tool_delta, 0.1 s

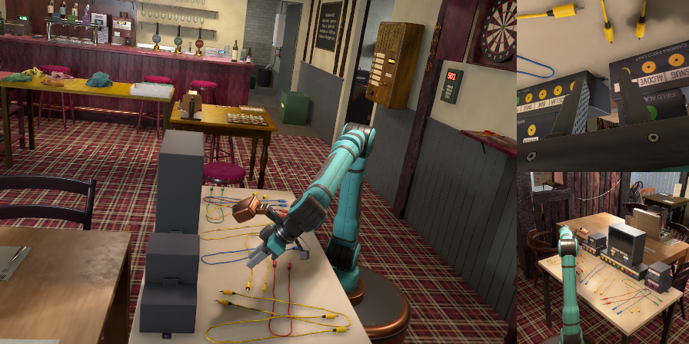R 59 644 1116, -59 80 13, -13 7 -99, 31. Camera 767, 4 32 95, 99 -12 0

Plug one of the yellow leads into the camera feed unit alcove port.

R507550541500498510500
